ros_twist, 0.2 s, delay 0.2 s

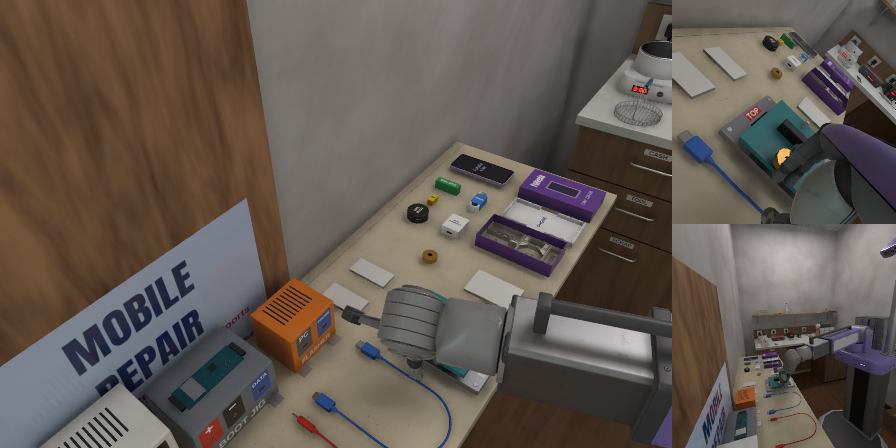R 636 -65 950, 1 7 -100, -14 -99 -7, 28, tips 15 25 122, 23 65 123, 6 70 123, -8 30 74, -18 32 66. Base. Camera 539 393 1618, 35 -68 -65, -91 -42 -5

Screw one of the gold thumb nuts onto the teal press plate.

twist: {linear: {x: 0.043, y: -0.052, z: -0.003}, angular: {x: 0.00, y: 0.00, z: 0.00}}
gripper: {position: 0.030}
thumb: {thumb_x: 0.000, thumb_y: 0.000, thumb_z: 0.000}
index: {index_x: 0.001, index_y: 0.005, index_z: 0.005}
middle: {middle_x: 0.002, middle_y: 0.008, middle_z: -0.002}
ring: {ring_x: 0.000, ring_y: 0.000, ring_z: 0.000}
little: {little_x: 0.000, little_y: 0.000, little_z: 0.000}
cmd_vel: {linear: {x: 0.000, y: 0.000}, angular: {z: 0.00}}
